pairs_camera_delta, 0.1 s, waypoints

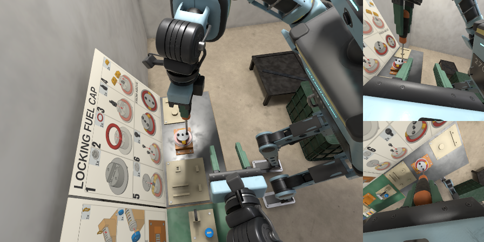R 12 -35 545, 7 52 85, 23 -84 50, 29. L 110 72 508, -8 -69 72, 99 -13 -1, 54. Base. Camera 649, -7 -52 -85

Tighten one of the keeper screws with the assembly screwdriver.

R: position x=-2 y=+4 z=+1 rotation rx=+3.8 ry=+26.3 rz=+42.4 grip=-29 | L: position x=-1 y=+0 z=+0 rotation rx=-0.1 ry=+0.0 rz=+0.0 | base forward=+0 left=+0 turn_left=+0.0
